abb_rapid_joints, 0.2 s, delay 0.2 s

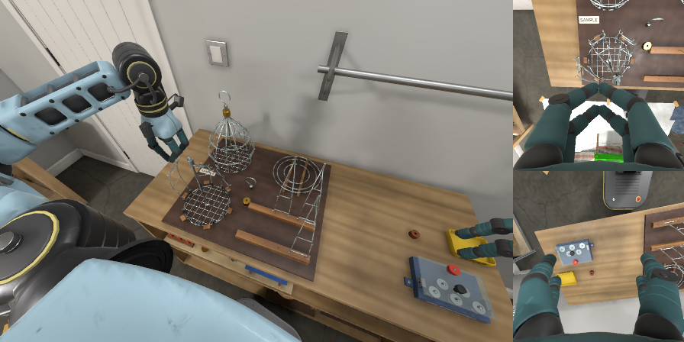R joints 110 71 -90 121 105 -103 -39, 386 -273 349, 0 0 -100, 0 100 0, 112, tips 19 -66 131, 19 66 131, -19 66 131, -19 -66 131. L joints 97 101 -83 127 -85 103 -55, 323 418 301, -1 5 -100, 17 -98 -5, 0, tips 19 6 131, 19 -6 131, -19 -4 131, -19 6 130. Torso joints 767. Base. Head 30 50. Camera 119 39 663, 56 32 -77, 50 -87 0
T_ROB_R: MoveAbsJ [109.9,71.2,-90.0,120.6,105.4,-102.8,-38.8], vmax, fine, tool0;
T_ROB_R: g_MoveTo 111.7;
T_ROB_R: Set_thumb [18.6,-65.9,131.1];
T_ROB_R: Set_index [18.6,65.7,131.2];
T_ROB_R: Set_middle [-18.6,65.7,131.2];
T_ROB_R: Set_ring [-18.6,-65.7,131.2];
T_ROB_L: MoveAbsJ [96.6,101.4,-82.7,126.6,-85.3,103.5,-54.9], vmax, fine, tool0;
T_ROB_L: g_MoveTo 0.0;
T_ROB_L: Set_thumb [18.6,6.3,131.1];
T_ROB_L: Set_index [18.6,-6.5,131.5];
T_ROB_L: Set_middle [-18.6,-4.2,130.6];
T_ROB_L: Set_ring [-18.6,6.4,130.2];
Set_torso [767.2];
Set_base [0.0,0.0,0.0];
Set_head [30.0,50.0];

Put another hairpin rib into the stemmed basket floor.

T_ROB_L: MoveAbsJ [96.1,101.6,-83.1,126.7,-85.8,102.7,-55.1], vmax, fine, tool0;
T_ROB_L: Set_thumb [18.6,-6.0,125.6];
T_ROB_L: Set_index [18.6,14.4,120.3];
T_ROB_L: Set_middle [-18.6,14.0,119.9];
T_ROB_L: Set_ring [-18.6,-10.4,121.4];
Set_base [-0.2,-0.1,0.0];
